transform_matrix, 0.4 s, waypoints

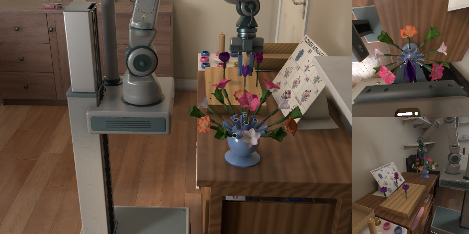R 428 -69 293, 0 -23 -97, 100 0 0, 24. Base. Camera 242 -1600 889, -3 89 -45, 100 4 0
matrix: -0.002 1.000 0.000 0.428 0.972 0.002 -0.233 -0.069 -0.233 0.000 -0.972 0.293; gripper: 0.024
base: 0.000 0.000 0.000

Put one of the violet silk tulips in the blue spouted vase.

matrix: -0.002 1.000 0.002 0.428 0.972 0.003 -0.235 -0.079 -0.235 0.002 -0.972 0.268; gripper: 0.015
